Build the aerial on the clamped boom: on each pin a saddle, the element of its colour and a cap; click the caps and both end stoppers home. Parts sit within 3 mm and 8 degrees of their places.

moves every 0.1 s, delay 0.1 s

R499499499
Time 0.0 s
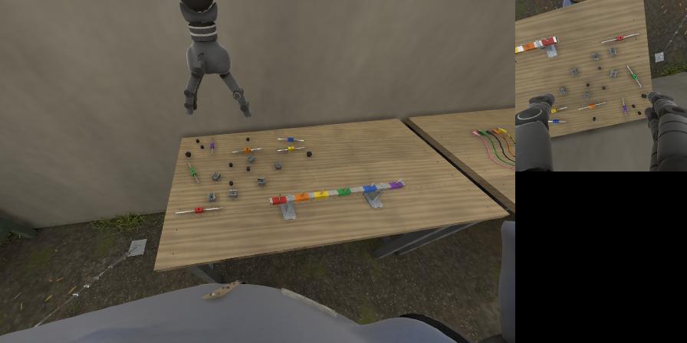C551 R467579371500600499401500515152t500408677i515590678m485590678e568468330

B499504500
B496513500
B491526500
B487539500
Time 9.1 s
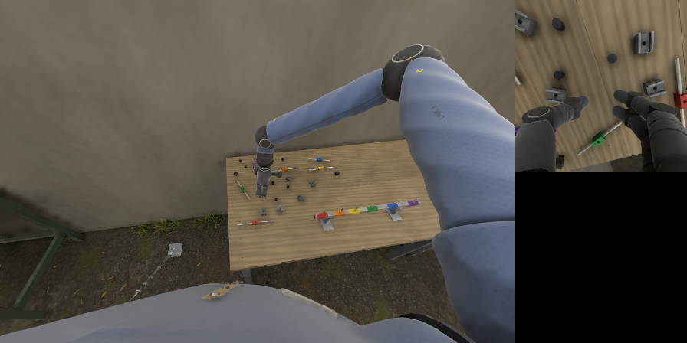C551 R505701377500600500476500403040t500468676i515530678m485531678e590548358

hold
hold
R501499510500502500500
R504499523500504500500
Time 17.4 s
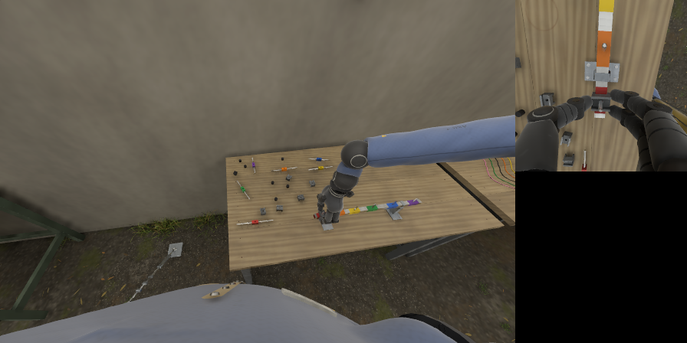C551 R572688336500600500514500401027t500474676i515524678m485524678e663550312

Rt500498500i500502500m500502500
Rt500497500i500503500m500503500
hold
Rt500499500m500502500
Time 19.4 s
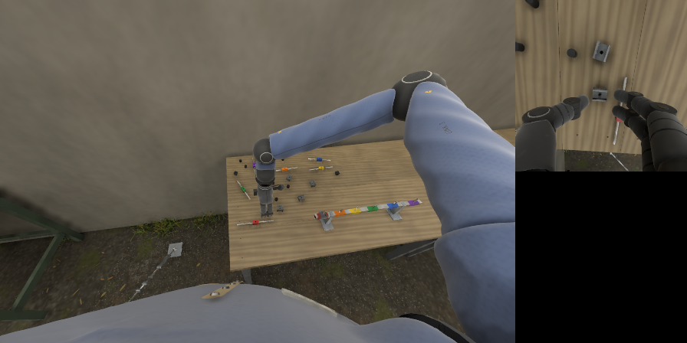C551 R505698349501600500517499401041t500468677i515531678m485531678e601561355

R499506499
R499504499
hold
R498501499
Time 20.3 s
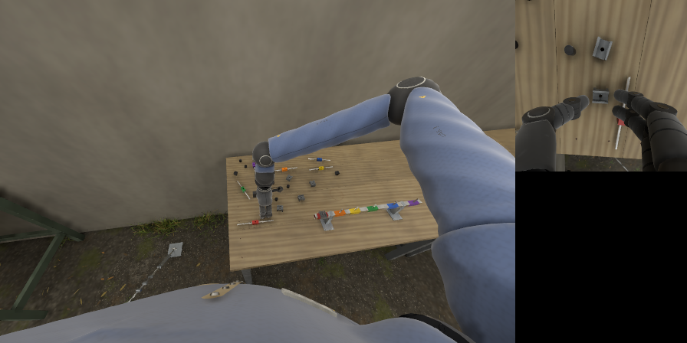C551 R505701349500600500517500401041t500468677i515531678m485531678e599564356

R499513499e500508500
R499516499500500501500t500504500i500495500m500495500e502513498
R500514499t500505500i500494500m500494500
R500510499t500505500m500494500
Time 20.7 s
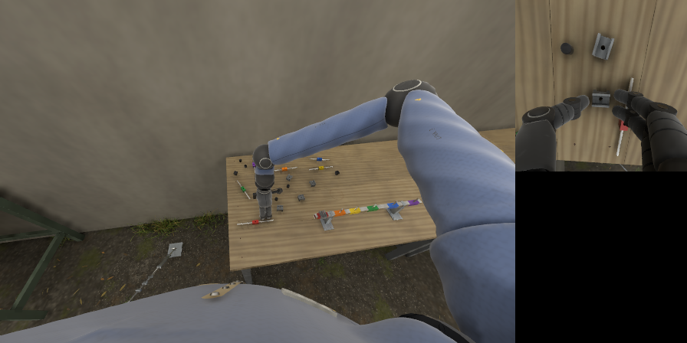C551 R505706349500600500517500401039t500469677i515530678m485530678e599567356

Rt500505500i500494500m500494500
R498500499t500505500i500494500m500494500
Rt500501499i500499499m500498499
Rt500504498i500498498m500497498
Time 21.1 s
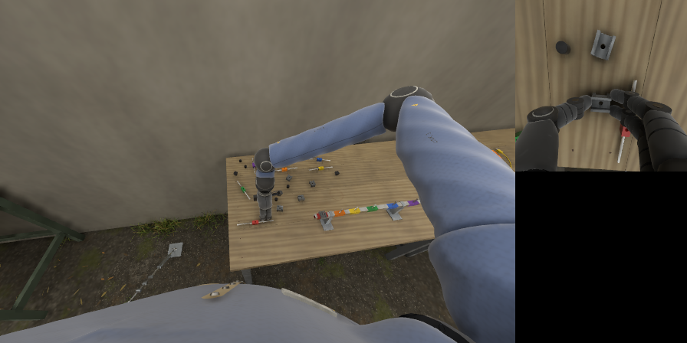C551 R505709349499600500517500401028t500473677i515524679m485524679e599570355

Rt500507497i500496498m500495498
Rt500509497i500494498m500494498
R500498499t500508498
R502490499
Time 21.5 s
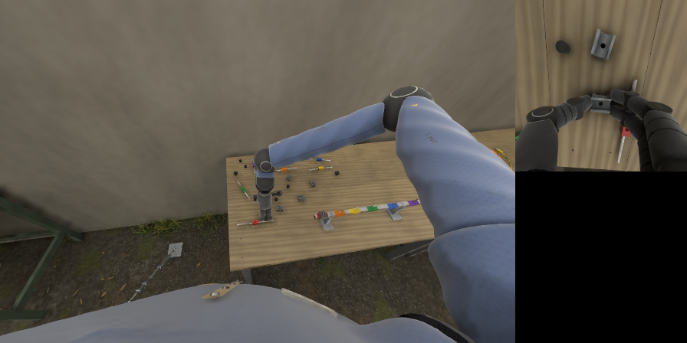C551 R505709349499600500517500401027t500474676i515524678m485524678e599570355

R508480498
R526472496
R544470494e546472483
R555470492
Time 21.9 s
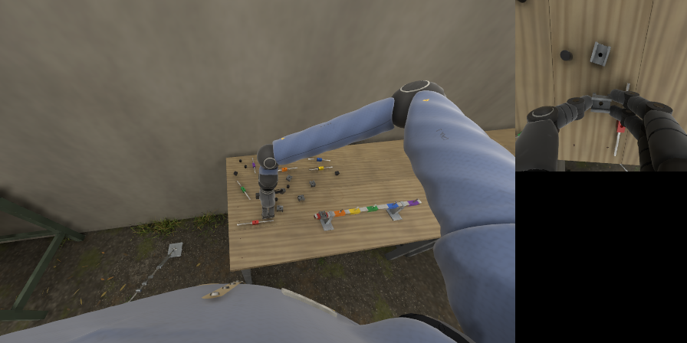C551 R510702349499600500517500401027t500474676i515524678m485524678e606564353

R557472492
R557473492499501499500
R557473492e556474464
R557473492e554475460
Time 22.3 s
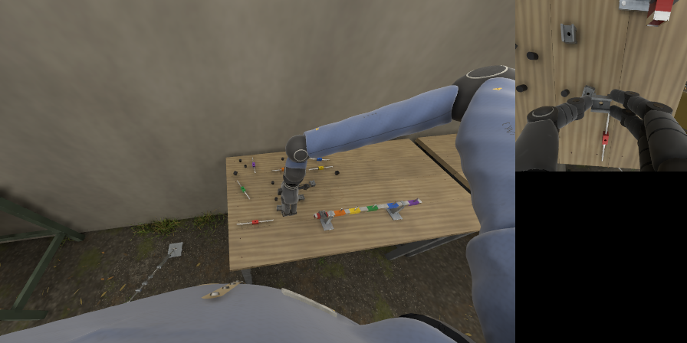C551 R533690346499600500516500401027t500474676i515524678m485524678e629552342

R557472493e554478455
R557473492500501499500e555481450
R557473492e550481448
R557474492e549482444
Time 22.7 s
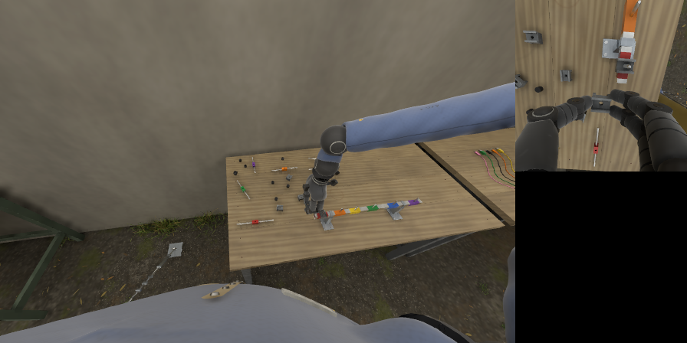C551 R558679343499600500516500401027t500474676i515524678m485524678e652542323

R556475493e546486442
R556482492e540493443
R550491493e534500449
R534505496e522507467
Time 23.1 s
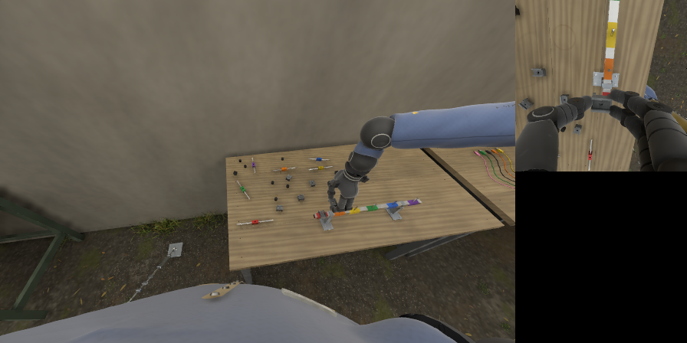C551 R583669341499600500515500401027t500474676i515524678m485524678e671536300

R518515498e509511487
R506518499e503512498
R500514500e502509500
R498509499
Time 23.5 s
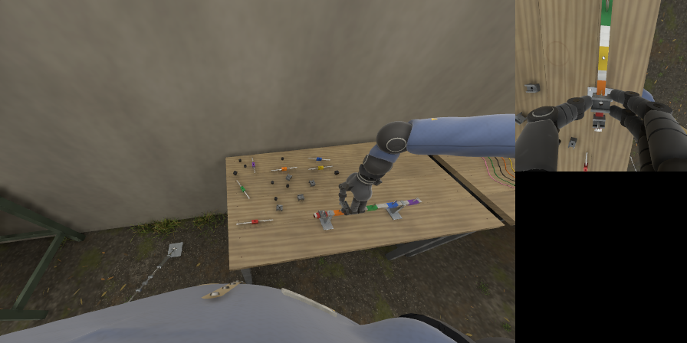C551 R593674340500600500515500401027t500474676i515524678m485524678e676539292

R498506498
R499503499
R499501499
R499500499
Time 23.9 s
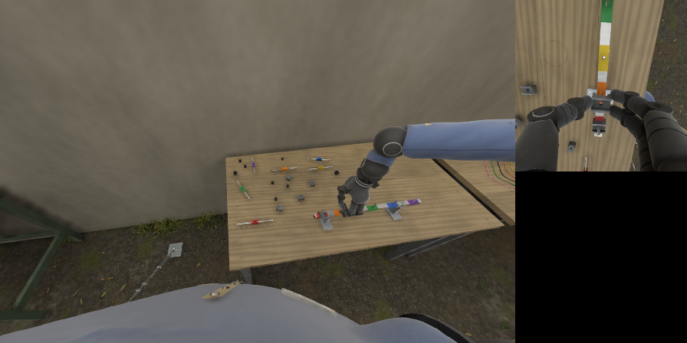C551 R593678340500600500515500401027t500474676i515524678m485524678e676541293

R498500499
hold
hold
hold
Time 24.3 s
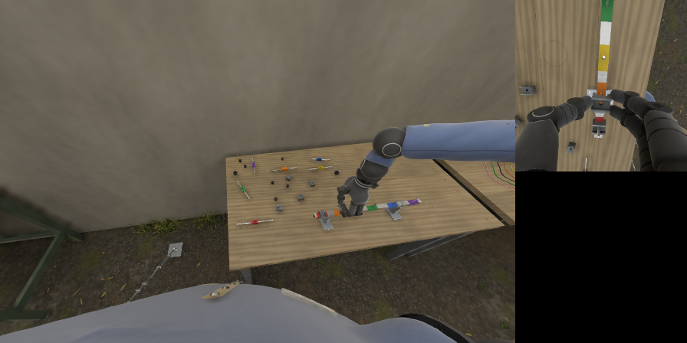C551 R593678340500600500515500401027t500474676i515524678m485524678e676542293

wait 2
R500500499500498500500
R500502499500497500500e506510493
R500503499500498500500e507514492
R500502499e504516494
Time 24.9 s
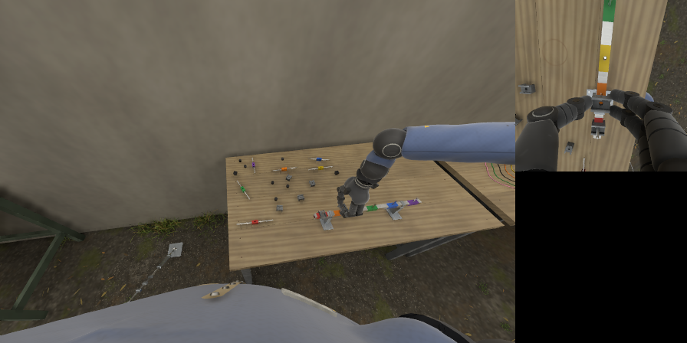C551 R593680339500600500518500402027t500474676i515524678m485524678e676544292

R499502500
R498503500
R499503500
R499504499
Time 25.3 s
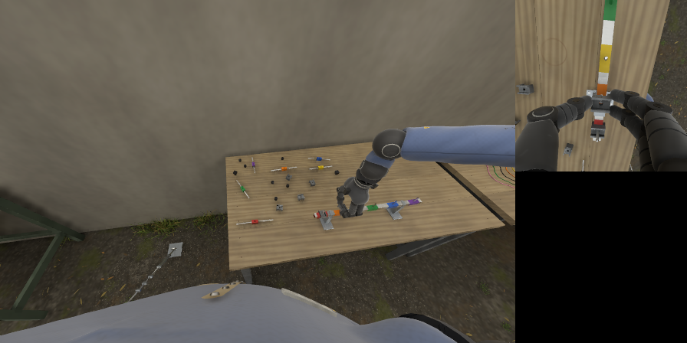C551 R593680340500600500518500402027t500474676i515524678m485524678e677547292

R499504499
R499504499
R499505499
R499505499
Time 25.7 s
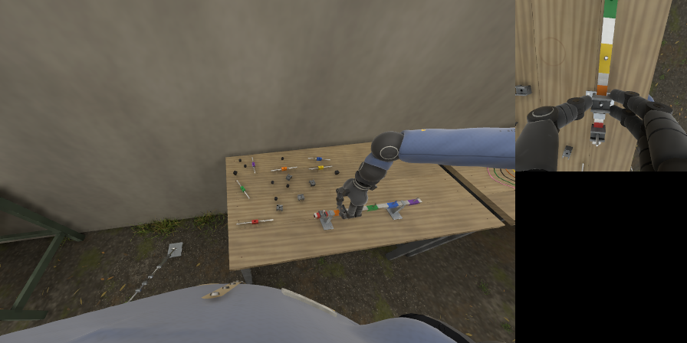C551 R593683340500600500518500402027t500474676i515524678m485524678e677548292

R499505499
R499504499
R499504499
R499504499
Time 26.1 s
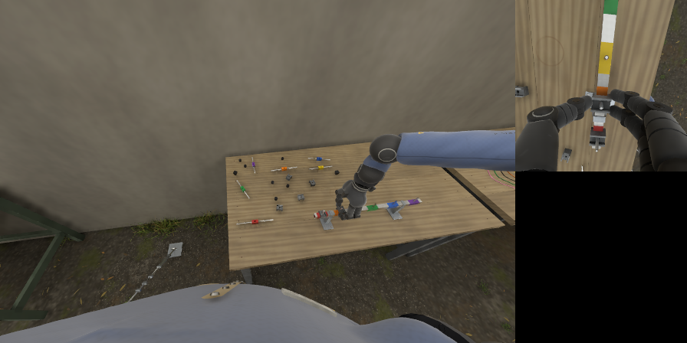C551 R593685340500600500518500402027t500474676i515524678m485524678e677550292

R499505499
R499505499
hold
hold
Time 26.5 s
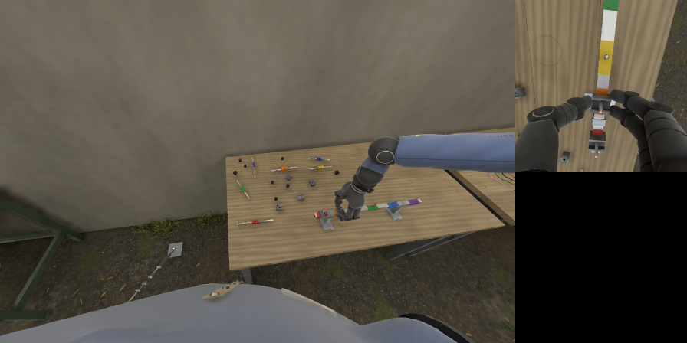C551 R593688340500600500518500402027t500474676i515524678m485524678e676551293

hold
Rt500505499i500496499m500496499
Rt500501500i500499500m500499500
Rt500499500i500501500m500501500
Rt500498500i500503500m500503500
